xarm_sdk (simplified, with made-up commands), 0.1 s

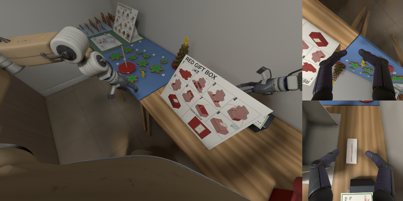R 524 -373 954, 43 44 -79, 71 -71 -1, 68, tips 0 -43 146, 0 42 147. L 424 177 956, 35 -30 -89, 12 95 -28, 29, tips 0 23 146, 0 -22 146. Base. Head 10 55. Camera 92 11 1371, 56 10 -82, 17 -99 0
right.set_servo_cartesian([523.7, -373.1, 954.2, -179.6, -37.8, 44.8])
right.set_gripper_position(457)
right.move_thumb(0.0, -42.5, 146.2)
right.move_index(0.0, 41.9, 146.5)
left.set_servo_cartesian([424.1, 177.3, 955.7, -162.4, 21.5, 179.7])
left.set_gripper_position(194)
left.move_thumb(0.0, 23.1, 146.0)
left.move_index(0.0, -22.3, 146.4)
base.move(0.0, 0.0, 0.0)
head.move(9.9, 54.9)

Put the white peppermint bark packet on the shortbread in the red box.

right.set_servo_cartesian([535.8, -360.6, 901.5, -180.0, -37.9, 44.8])
right.set_gripper_position(456)
right.move_thumb(0.0, -42.4, 146.2)
right.move_index(0.0, 41.7, 146.7)
left.set_servo_cartesian([424.0, 177.2, 955.9, -162.4, 21.5, 179.7])
left.set_gripper_position(197)
left.move_thumb(0.0, 23.4, 145.9)
left.move_index(0.0, -22.7, 146.3)
